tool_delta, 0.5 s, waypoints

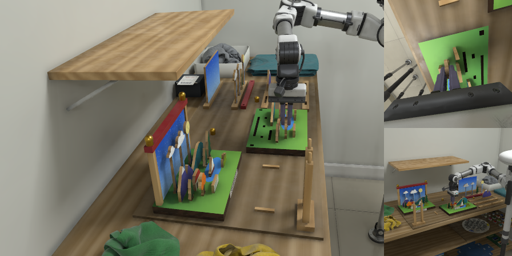R 255 538 1048, -1 100 -1, -96 0 26, 7. Base. Camera 635, -4 45 89, 100 9 0

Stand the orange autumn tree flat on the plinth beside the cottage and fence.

R500500510500499500493
